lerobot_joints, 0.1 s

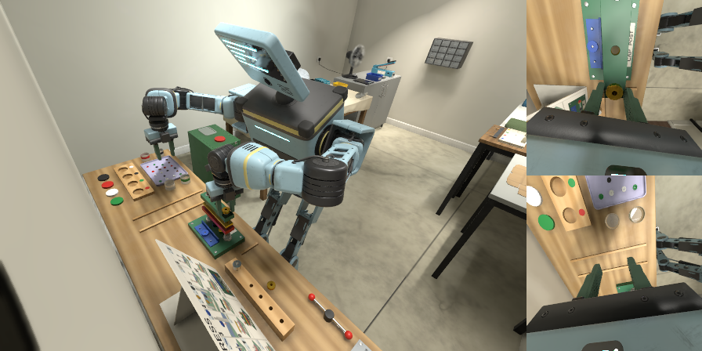R joints 108 68 -72 118 96 -104 -34, 414 -342 221, -1 -1 -100, -99 11 1, 46. L joints 127 21 -102 109 -79 78 158, 415 39 169, 0 -1 -100, -95 31 0, 35. Torso joints 443. Base. Camera 804 539 761, -62 -54 -58, -68 73 5
{"right_j1.pos": 108.1, "right_j2.pos": 68.2, "right_j3.pos": -71.9, "right_j4.pos": 118.0, "right_j5.pos": 95.5, "right_j6.pos": -104.0, "right_j7.pos": -33.8, "right_grip.pos": 42, "left_j1.pos": 126.6, "left_j2.pos": 20.5, "left_j3.pos": -102.3, "left_j4.pos": 109.2, "left_j5.pos": -79.5, "left_j6.pos": 78.4, "left_j7.pos": 158.2, "left_grip.pos": 32, "t1.pos": 443.0, "forward.pos": 0.0, "left.pos": 0.0, "turn_left.pos": 0.0}

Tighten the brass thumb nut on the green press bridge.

{"right_j1.pos": 108.1, "right_j2.pos": 68.2, "right_j3.pos": -71.9, "right_j4.pos": 118.0, "right_j5.pos": 95.5, "right_j6.pos": -104.0, "right_j7.pos": -33.7, "right_grip.pos": 42, "left_j1.pos": 126.5, "left_j2.pos": 20.5, "left_j3.pos": -102.3, "left_j4.pos": 109.2, "left_j5.pos": -79.5, "left_j6.pos": 78.4, "left_j7.pos": 158.1, "left_grip.pos": 31, "t1.pos": 442.9, "forward.pos": -0.1, "left.pos": 0.0, "turn_left.pos": 0.0}
